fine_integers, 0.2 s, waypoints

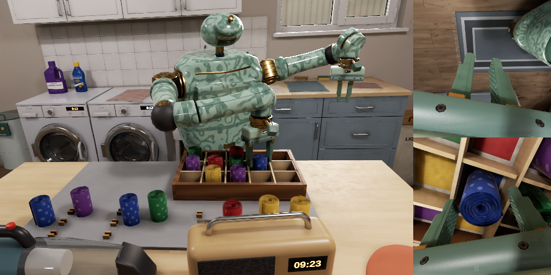R 497 -85 83, 0 0 -100, 2 -100 0, 64. L 433 340 213, 0 -1 -100, -69 -72 0, 20. Base. Camera 1189 -576 504, -85 38 -37, 42 91 -4
49665,-8464,8326,31401,295,3,6448,43298,34007,21270,29131,-11641,45,2020,0,0,0

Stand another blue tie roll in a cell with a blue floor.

49704,-8493,10631,31390,300,18,6448,43305,33993,21276,29137,-11647,30,2020,10,-8,0
